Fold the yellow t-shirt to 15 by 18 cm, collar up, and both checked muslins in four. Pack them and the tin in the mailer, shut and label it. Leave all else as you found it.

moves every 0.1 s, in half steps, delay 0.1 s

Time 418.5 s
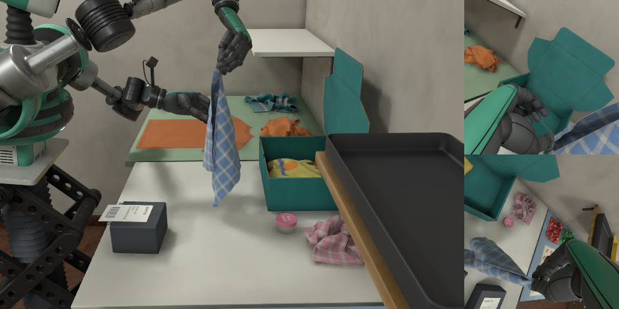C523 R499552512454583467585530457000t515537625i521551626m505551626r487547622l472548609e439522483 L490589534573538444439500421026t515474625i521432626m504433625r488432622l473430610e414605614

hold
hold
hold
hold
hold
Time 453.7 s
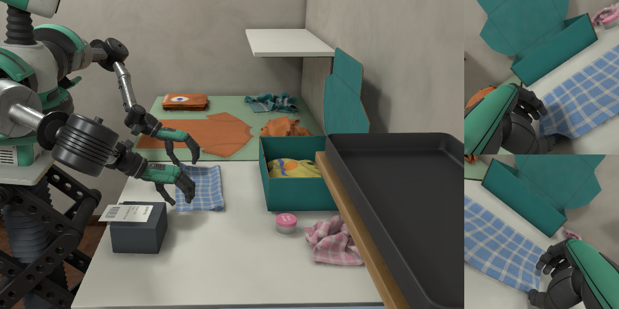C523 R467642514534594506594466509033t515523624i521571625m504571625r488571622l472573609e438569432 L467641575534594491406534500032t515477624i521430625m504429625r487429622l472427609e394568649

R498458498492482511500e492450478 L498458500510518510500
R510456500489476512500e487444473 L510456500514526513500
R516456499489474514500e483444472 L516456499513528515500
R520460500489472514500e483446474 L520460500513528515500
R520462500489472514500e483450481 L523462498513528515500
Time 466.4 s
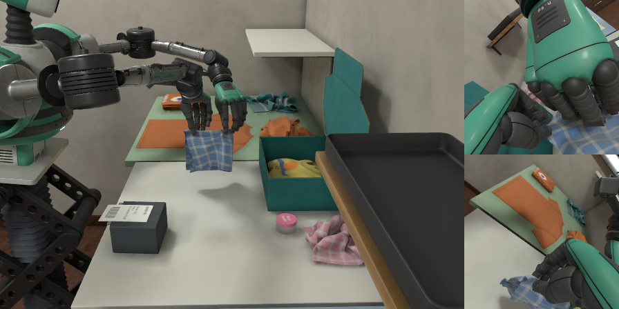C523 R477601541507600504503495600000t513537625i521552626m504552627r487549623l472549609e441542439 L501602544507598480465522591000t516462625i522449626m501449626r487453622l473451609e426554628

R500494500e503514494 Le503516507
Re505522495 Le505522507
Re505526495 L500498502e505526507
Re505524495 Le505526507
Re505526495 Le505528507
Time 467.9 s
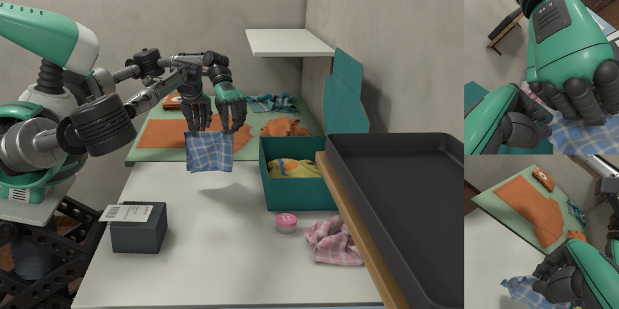C523 R477602541507600504503496600000t513537625i521552626m504552627r487549623l472549609e446561436 L501602544507598479465522591000t516462625i522449626m501449626r487453622l473451609e431574633

L500502500
hold
hold
hold
hold
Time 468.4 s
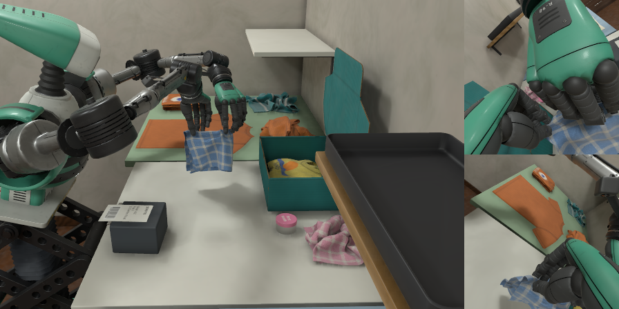C523 R477602541507600504503495600000t513537625i521552626m504552627r487549623l472549609e446562436 L501602544507598479465522591000t516462625i522449626m501449626r487453622l473451609e431574633

hold
B504497495
B512491487
B521485479
B526481475
B526480474
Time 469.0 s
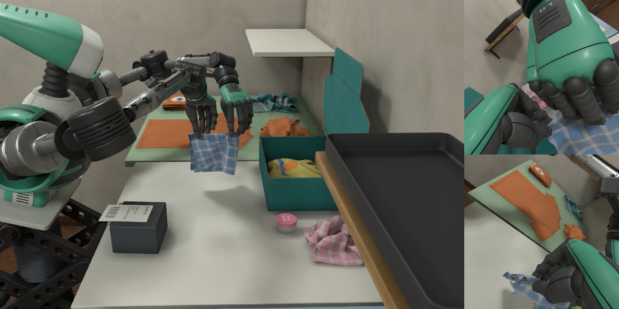C523 R483601532507600504507496600000t513537625i521552626m504552627r487549623l472549609e448562431 L507602535507597479469522592000t516462625i522449626m501449626r487453622l473451609e439574627

B521483478
B513490485
R491496506
hold
hold
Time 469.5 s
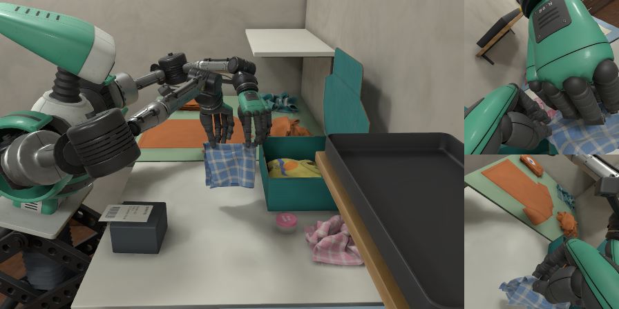C523 R492602519507600504513495599000t513537625i521551626m504552627r487549623l472549609e451562418 L517602520505598479475522594000t516462625i522449626m501449626r487453622l473451609e455574615

hold
hold
hold
hold
hold
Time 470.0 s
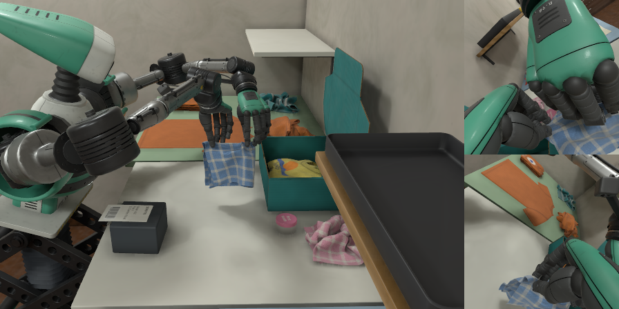C523 R492602520507600504513495599000t513537625i521551626m504552627r487549623l472549609e451562419 L516602521505598479474522594000t516463625i522449626m501449626r487453622l473451609e455574616

L498498500500500500500
R500500500 L500500500
hold
hold
hold
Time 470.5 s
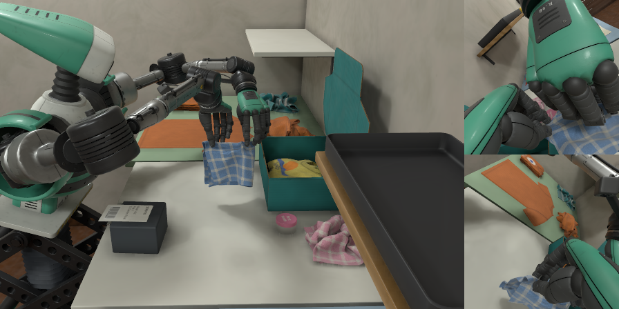C523 R491602520507600504513495599000t513537625i521551626m504552627r487549623l472549609e451562419 L516602521505598478474522594000t516462625i522449626m501449626r487453622l473451609e455574616

hold
hold
hold
hold
hold
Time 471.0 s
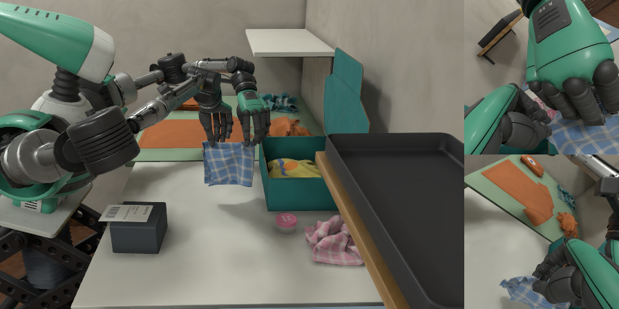C523 R491602520507600504513495599000t513537625i521551626m504552627r487549623l472549609e451562419 L516602521505598478474522594000t516462625i522449626m501449626r487453622l473451609e455574616

hold
hold
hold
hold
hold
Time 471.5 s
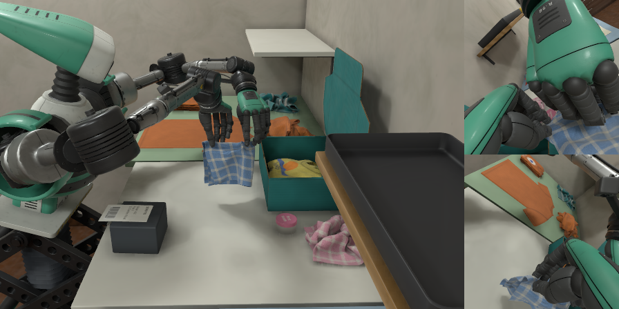C523 R491602520507600504513495599000t513537625i521551626m504552627r487549623l472549609e451562419 L516602521505598478474522594000t516462625i522449626m501449626r487453622l473451609e455574616

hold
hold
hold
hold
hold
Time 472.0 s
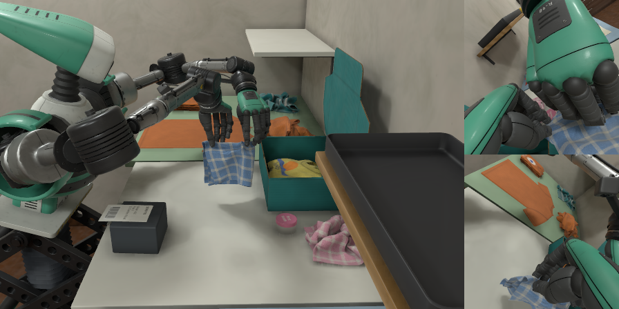C523 R491602520507600504513495599000t513537625i521551626m504552627r487549623l472549609e451562419 L516602521505598478474522594000t516462625i522449626m501449626r487453622l473451609e455574616

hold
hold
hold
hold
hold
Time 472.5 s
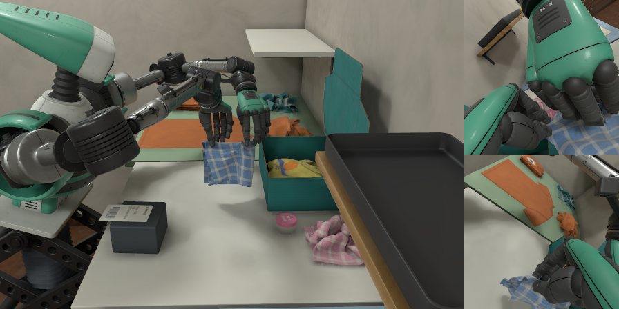C523 R491602520507600504513495599000t513537625i521551626m504552627r487549623l472549609e451562419 L516602521505598478474522594000t516462625i522449626m501449626r487453622l473451609e455574616

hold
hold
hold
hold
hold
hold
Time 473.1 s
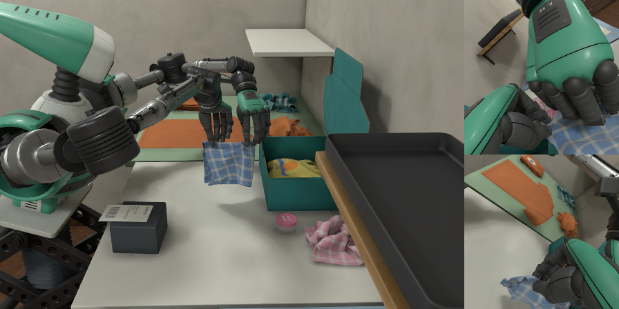C523 R491602520507600504513495599000t513537625i521551626m504552627r487549623l472549609e451562419 L516602521505598478474522594000t516462625i522449626m501449626r487453622l473451609e455574616

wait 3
R501498486 L501498486498498500500
R502496470 L501496472494498499500
R505494452498498500500 L506494456491496496500
R511492441 L512490447489492496500
R518490438498498502500 L517490444486492497500
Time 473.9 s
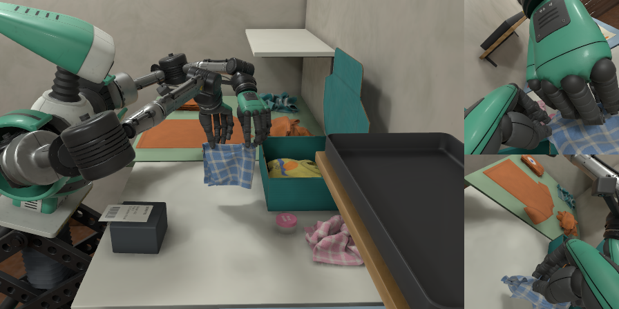C523 R492601514507600503512496599000t513537625i521551626m504552627r487549623l472549609e449563415 L517601516506597475473526593000t516462625i522449626m501449626r487453622l473451609e456574614

R522490441496498501500e482506478 L522490447484492497500e517498475
R529490444496496499500e487500485 L530492451480490496500
R536488450496496499500 L537490454480488496500
R544490460 L548492462482492497500
R555490468 L555490470484494497500
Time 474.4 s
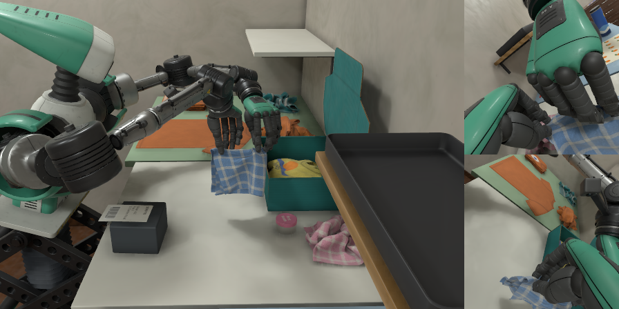C523 R498599500507600501510498600000t513537625i521551626m504552627r487549623l472549609e445565410 L522599503511592463467538586000t516463625i522449626m501449626r487453622l473451609e461575607

R559492477 L561494479486496499500
R562492485 L564494486488496500500
R563494492e526498534 L565496490488496498500e522520459
R564496494e527496538 L564496494488496498500e520518459
R564498498e528498544 L565498498490496498500e519518457
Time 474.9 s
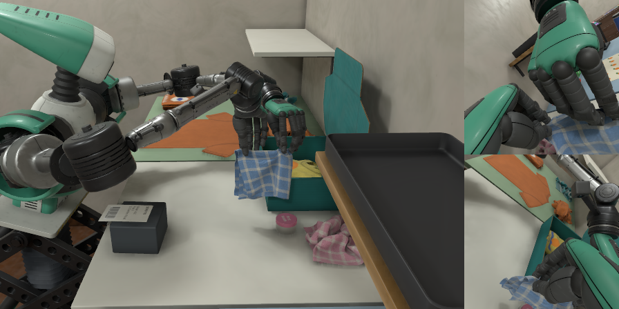C523 R514597493507600500509499600000t513537625i521551626m504552627r487549623l472549609e450567416 L539597496513587452463550579000t516463625i522449626m501449626r487453622l473451609e467581597

R564500504r502493496e531500551 L565502502494496497500
R566502509 L566502507496494497500
R565504512 L565504511498494498500
R558506515r501496498 L561504514
R550506516 L552506514500496498500
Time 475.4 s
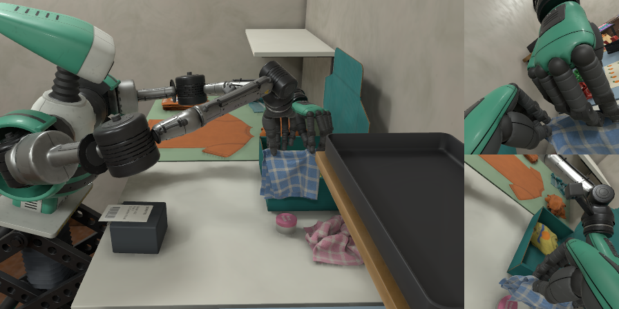C523 R531597493506600500509499600000t513537625i521551626m504552627r488546621l472549609e459567429 L556597496516584448461554575000t516463625i522449626m501449626r487453622l473451609e472584585

R538506513 L540506512
R526504511 L528504512500496498500
R513502509 L515500507
hold
hold
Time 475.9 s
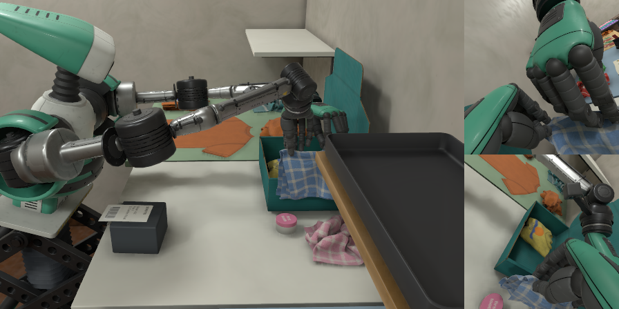C523 R540599496506600500509499600000t513537625i521551626m504552627r488546621l472549609e463569442 L565599499517584448459554574000t516463625i522449626m501449626r487453622l473451609e473585575

hold
hold
hold
hold
hold
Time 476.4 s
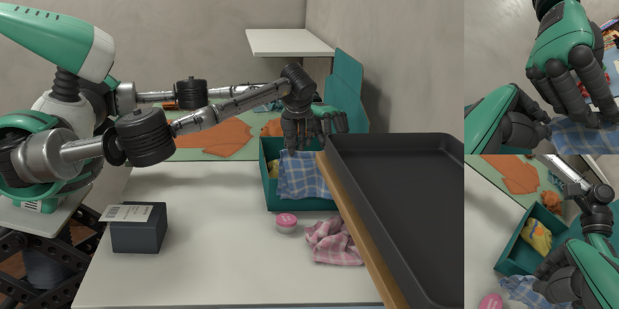C523 R541599496507600500509499600000t513537625i521551626m504552627r488546621l472549609e463569442 L565599499518584448459554574000t516463625i522449626m501449626r487453622l473451609e473585574

hold
hold
hold
hold
hold
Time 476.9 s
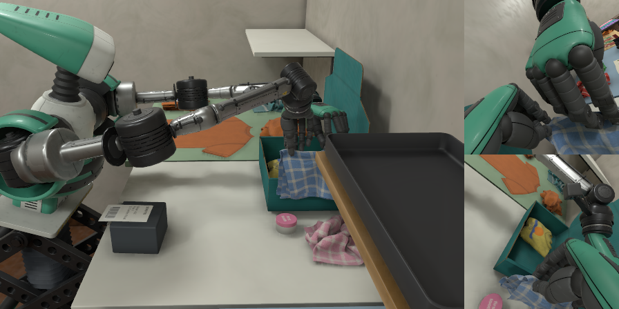C523 R541599496507600500509499600000t513537625i521551626m504552627r488546621l472549609e463569442 L565599499518584448459554574000t516463625i522449626m501449626r487453622l473451609e473585574

R498504510 L502502509
R501510518 L502508519502502498500
R501518529500500500500 L503516529
R501520535 L503520535504502499500
R501522539 L503522537504504499500
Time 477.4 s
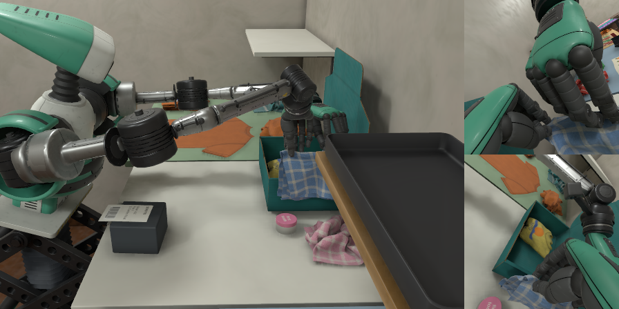C523 R541600498507600500509499600000t513537625i521551626m504552627r488546621l472549609e464570444 L565600501517584449460554575000t516463625i522449626m501449626r487453622l473451609e473586576

R499524538 L503520535504504499500
R499524538e503506517 L501522537
R499522538e502504519 L501522537504502501500
R497522538e503504517 L501522539
R497522538 L499520538
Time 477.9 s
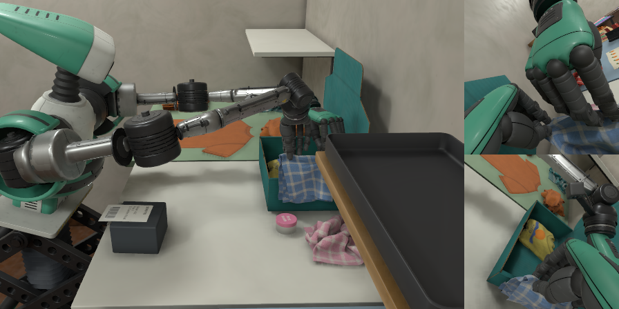C523 R541607507507600500509499600000t513537625i521551626m504552627r488546621l472549609e465572449 L566607510516585451462552577000t516463625i522449626m501449626r487453622l473451609e473589579

R497524538 L499520538502500500500
R496522540 L501520537e496500520
R496522540 L499520536502500500500e497500518
R496522540 L499520538504500501500e495506517
R494522540 L499522538e495510515
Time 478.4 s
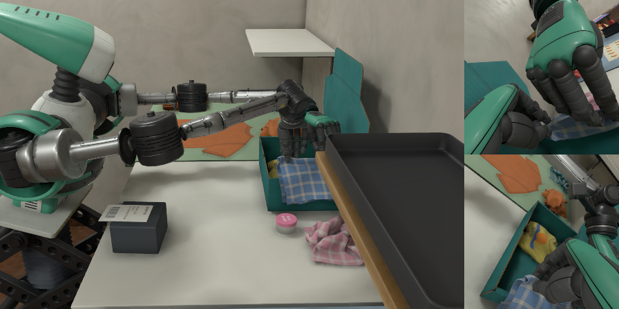C523 R541613518507600500509499600000t513537625i521551626m504552627r488546621l472549609e466574454 L566613520515586452462550578000t516463625i522449626m501449626r487453622l473451609e472590584

R495526538 L499526536e497510516
R497526536 L499524535502500498500
R495528536 L499524535504500499500
R495528536500502498500 L500526533504500501500
R496530534 L498528532504500501500
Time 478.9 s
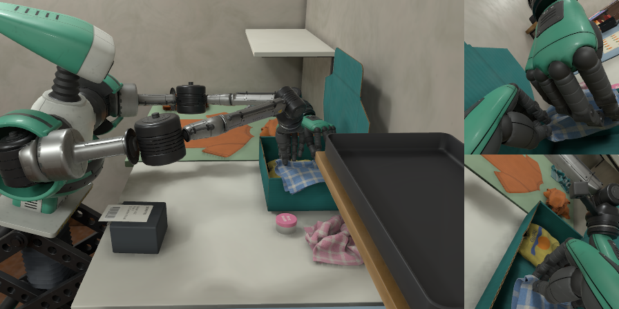C523 R541620527507600500509499600000t513537625i521551626m504552627r488546621l472549609e467577461 L565620530515588454462548579000t516463625i522449626m501449626r487453622l473451609e471593589

R494532531500502498500 L499530528504500499500
R496534530 L499530528504498499500
R496534530500502498500 L499532528504498501500
R496534532500504498500 L501530529506498501500
R494532529 L499530526506498499500
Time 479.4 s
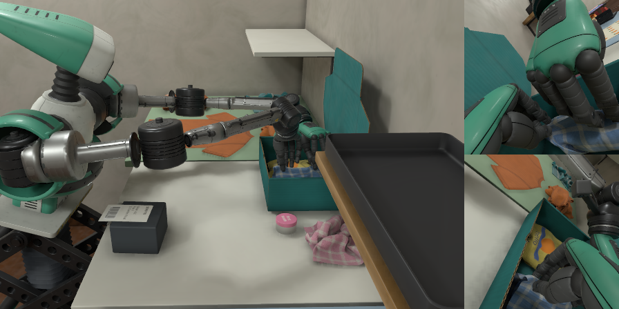C523 R541628534508600501510499599000t513537625i521551626m504552627r488546621l472549609e467582465 L565628537514589457461545580000t516463625i522449626m501449626r487453622l473451609e470596591

R494534529500504498500 L499532526506498499500
R494534529500504498500 L499532526506498499500
R494534529502506498500 L499530526508498500500
R495530527502506498500 L499528526508498500500
R495526526502504498500 L498524522508500500500
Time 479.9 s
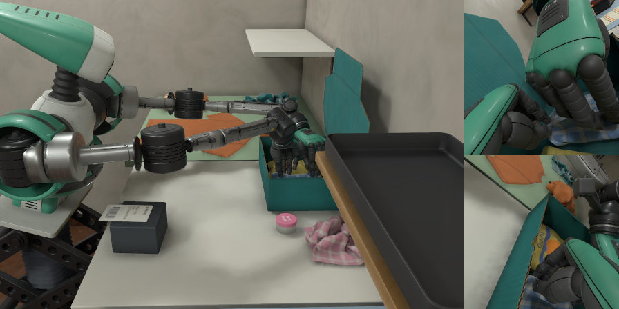C523 R540637541510600501514498599000t513537625i521551626m504552627r488546621l472549609e467586468 L565637544515591462460541582000t516463625i522449626m501449626r487453622l473451609e468599593

R494522521502504498500 L499518516506500499500
R495516515 L500512512504498499500
L500506508504498499500
R497502506 L501502504
hold
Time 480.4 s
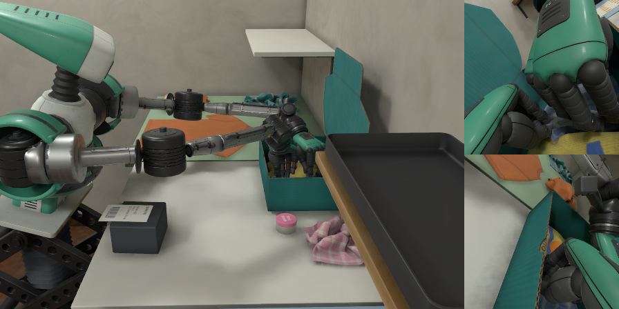C523 R540642545511599502517496599000t513537625i521551626m504552628r488546621l472549609e467589470 L564642548515593466459537584000t516463625i522449626m501449626r487453622l473451609e468600595

hold
Rr500497498 Lt505459478m504513494
Rt506532485i498486493m501491494r500502499l499504501 Lt503469485i498516492m503507495r500496500l499496500
Rt503510495i500503499m500504498r499511501l499511501 Lt501490495i499500498m503496498r499486501l498488501
Rt503494499i501512500m500512500r500514501l500515500 L500496500t500506499i500488500m502488500r499484500l499486501
R497500504t504491500i503514501m499511498r500517501 L500496500t500510500i503488499m501487500r500488500l500489500
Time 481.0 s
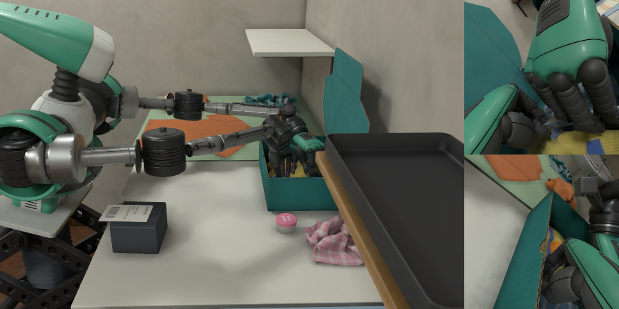C523 R540642545511599502517496599001t512539624i519554625m504556627r488553622l471555610e467589470 L564642548515593467459536584000t516461624i519446626m503446625r487445622l471444610e468600595

Rt503487501i502511500m500510498r500511499 Lt499513501i502488499m501489500r501493499
Rt500493501i500504500m500504499r500506500l501505500 Lt499507501i501495500m501496500l501495499
Rt500498500m500500499r500501500 Lt500502500i500499500
Rt499501500m500498500 Lt500499500i499502500m500502500
Ri500499500r500499500 L500496502t500494499i499500500m499500500r500503500l500503500
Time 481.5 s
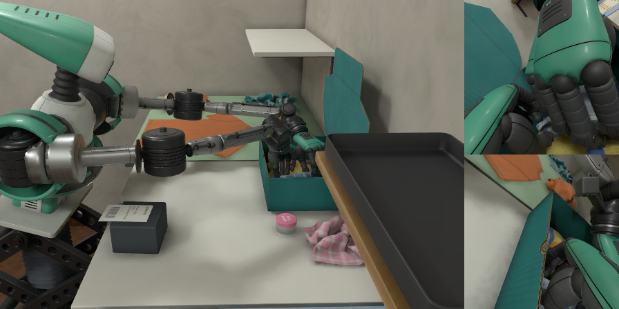C523 R539642546511599502517496599022t515528624i521565626m504565625r488566622l473567609e467589470 L564642548515593467459536584022t515472624i521434625m505435625r488435621l473433609e468600595

R500498502 Lt500490498i500502499m500501499
R500496502 L500496502t501490498
L498496502t501494499
Lt500498500r500501500
R498498502 L500496502t500501500
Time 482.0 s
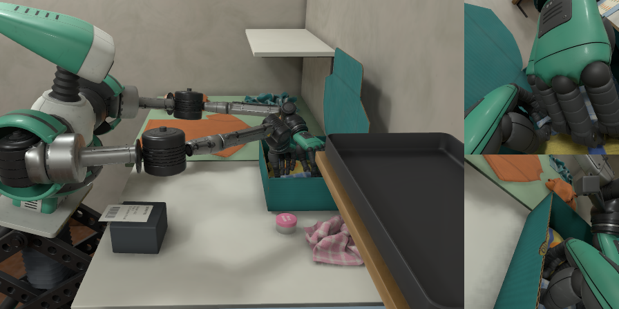C523 R539641546511599502517496599020t515529624i521564626m504564625r488565622l473567609e466589471 L564641549515593467459536584010t516461622i521437624m505436624r488438621l472437609e468600595

L500498500t500502501i500499501l500501500
Lt500503501r500501500
Lt500503501i500499501m500500501
Lt499507501r500496500l500496500
R500496500 L500496500
R500482500 L500484502
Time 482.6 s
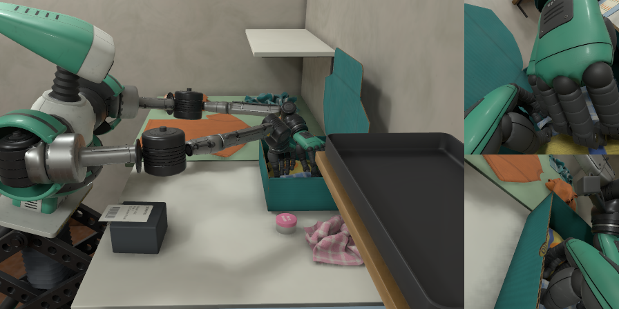C523 R539641546511599502517496599020t515529624i521564626m504564625r488565622l473567609e467588471 L564641549515593467459536584016t515467624i521435625m505436625r488438621l472436609e468600595

R500466502 L499466504
R498446502 L497448506e500472512
R496434499 L497436507e499466514
R496428491 L494430509502500500500
R494432480498502500500 L491432513506498501500
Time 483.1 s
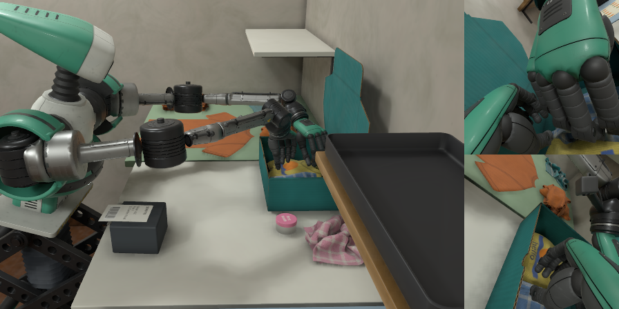C523 R539629546511599502517496598020t515529624i521564626m504564625r488565622l473567609e466584471 L564629550516593467459536584020t515470624i521435625m505436625r488435621l472433609e467595597

R490436469498504502500 L488436512508496502500
R486442459 L483440513508496502500
R483448452500504502500 L479448512508496502500
R482454446498506502500e492464433 L479452514508496502500
R483458442500514502500 L477458512511494504500
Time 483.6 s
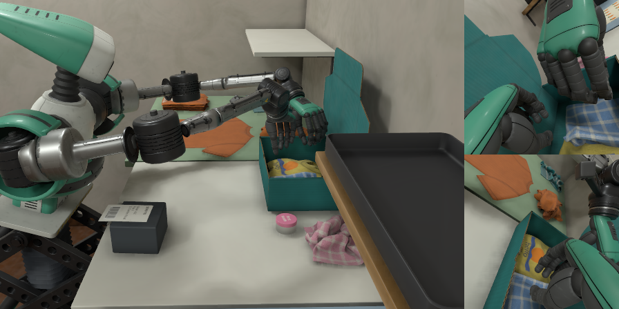C523 R536614537511599501520497598020t515529624i521564626m504564625r488565622l473567609e467575459 L560614554515595474456530585020t515470624i521435625m505436625r488435621l472433609e465587603

R483462440501520504500 L476462510513492505500e486464522
R484468436501522504500 L474466507513492505500
R486472436501522504500 L474470507513492505500
R487478439502522502500 L474478507511494504500
R488484445502518502500e478480447 L478484506509494504500
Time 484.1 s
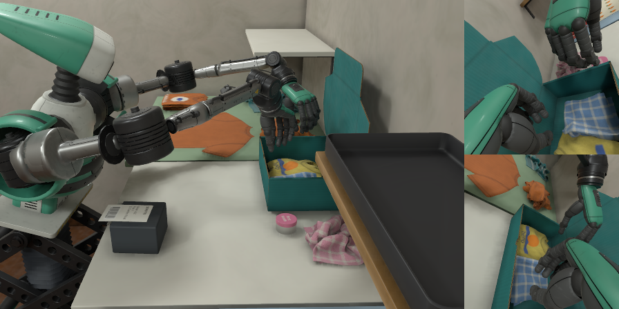C523 R532605520508600500537497593020t515529624i521564626m504564625r488565622l473567609e463568441 L554605557513598486449519584020t515470624i521435625m505436625r488435621l472433609e461579609

R490490455502514502500 L483490503507496503500
R492492468502510502500 L487492502506496503500
R495500483 L491498502504498503500
hold
hold
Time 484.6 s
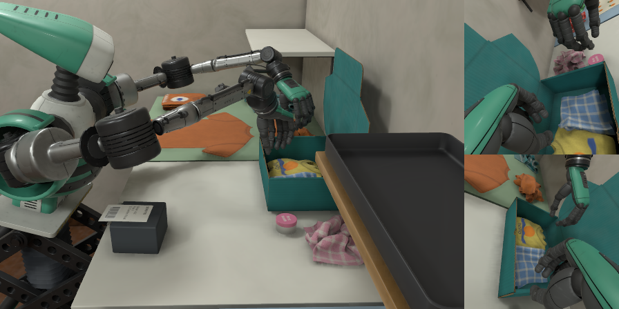C523 R530603512507600501546496589020t515529624i521564626m504564625r488565622l473567609e458565431 L551603558511599492446513583020t515470624i521435625m505436625r488435621l472433609e458576612

R500498500
hold
hold
L500500498
L500500498
hold
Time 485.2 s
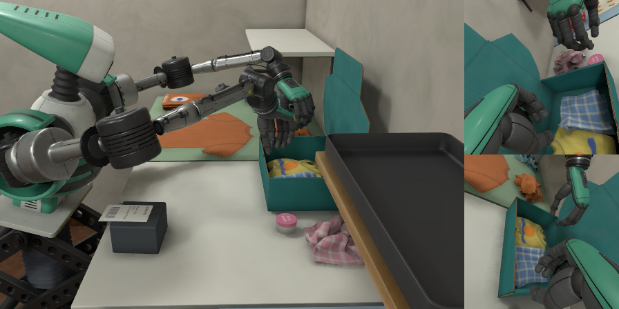C523 R530603512507600501546496589020t515529624i521564626m504564625r488565622l473567609e458565431 L551603558511599492446513583020t515470624i521435625m505436625r488435621l472433609e458576612

R498498498
L498498500
hold
B500496498
B500483493
B501469488
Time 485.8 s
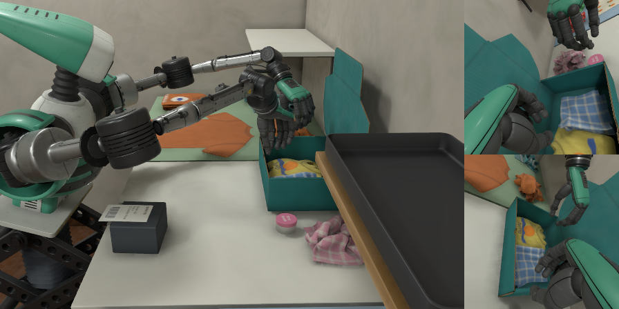C523 R530603511507600500546496589020t515529624i521564626m504564625r488565622l473567609e458565430 L551603557511599492446513583020t515470624i521435625m505436625r488435621l472433609e459576611

B501461485
B501465486
R500500498500500500500 B500478492
hold
hold
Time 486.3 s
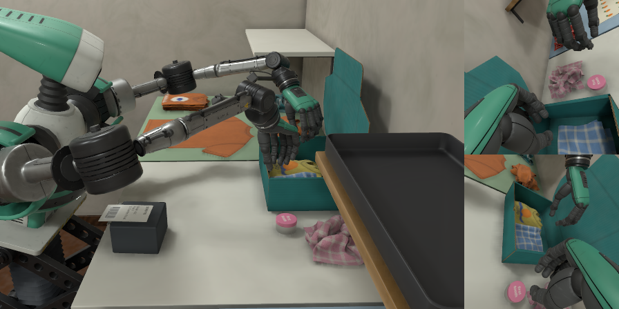C523 R529603487507600501550496587020t515529624i521564626m504564625r488565622l473567609e454565410 L552603532511599492450512586020t515470624i521435625m505436625r488435621l472433609e462576591

hold
hold
hold
hold
hold
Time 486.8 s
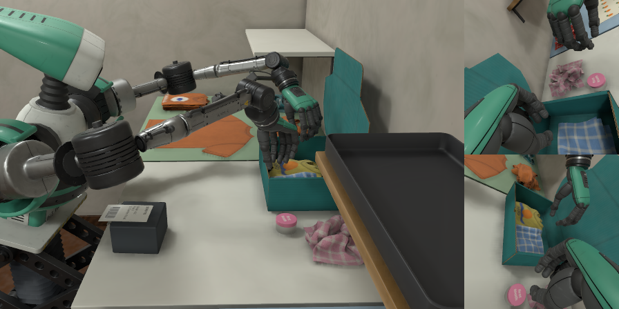C523 R529603489507600500550496587020t515529624i521564626m504564625r488565622l473567609e454565411 L552603534511599491450513586020t515470624i521435625m505436625r488435621l472433609e462576592

hold
hold
hold
R512506482500502500500t500496500i500504500m500504500r500503500l500504500 L489498492500494500500t500504500i500497500m499497500r500497500l500497500
R525514466500506500500t500492500i500508500m500508500r500508500l500508500 L481500484500488502500t500509500i500492500m499492500r500492500l500492500
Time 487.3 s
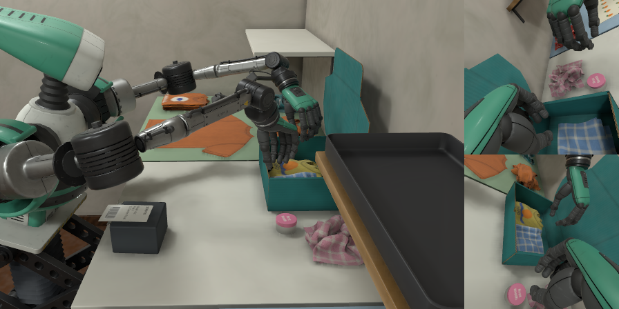C523 R529603489507600500549497587020t515529624i521564626m504564625r488565622l473567609e454565411 L552603534511599491450513586020t515470624i521435625m505436625r488435621l472433609e462576592

R538526450502510502500 L471500470500484502500i500493500
R548534440502512502500 L469500461502480502500m500495500
R553542435502514502500 L471500452502476502500
R553546439502514502500 L475500448501474504500
R553552445500514502500e510524510 L482500444501474504500
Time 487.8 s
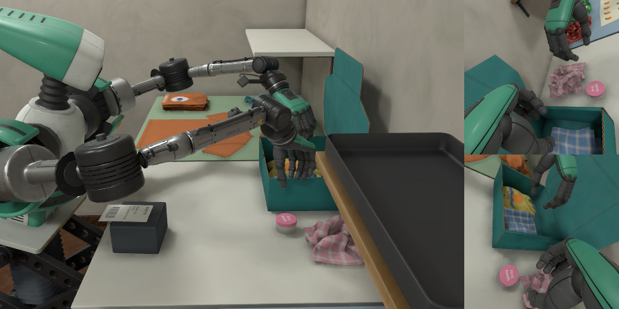C523 R539611476505600500557497582035t515522624i521572626m504572625r488573622l473575609e455571410 L545603526510599493437512577036t514479624i521428625m504428625r488427621l472426609e459574595

R552558451500514502500e513526517 L491500439501474504500e514472472
R551564457499516504500e514532523 L499512433503474505500e520472459
R548568460499516504500e519536530 L503522429503474505500e524478450
R545566468500516502500 L505530432504476503500
R537560477500514502500 L508532438504480503500
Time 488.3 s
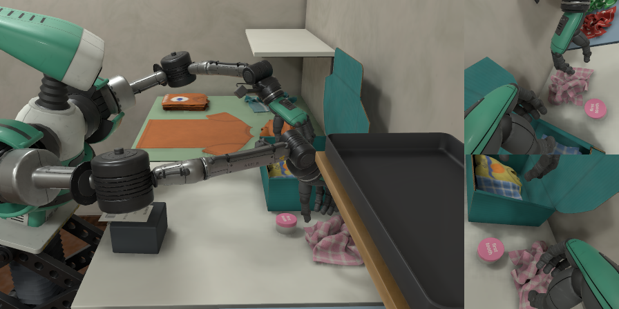C523 R552627463501600500568499574036t515521624i521572626m504572625r488573622l473575609e459579415 L543606510507600498420507560036t514479624i521428625m504428625r488427621l472426609e463568587

R527550485500510502500 L507528451502484502500
R518534491500506500500 L505520462502488502500
R511516496 L502510480
R502506498
hold
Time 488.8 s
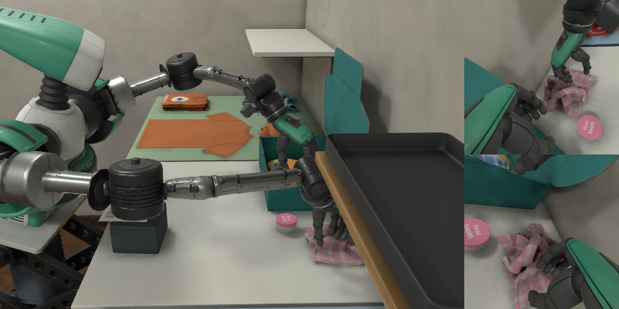C523 R559638459500600500573500568036t515521624i521572626m504572625r488573622l473575609e462586422 L545612498505600500413504549036t514479624i521428625m504428625r488427621l472426609e468567576

R498498500500502500500
R500498500
hold
Ri500499500r500498500l500499500
R499500496500508500500t501505500i500497500m500499500
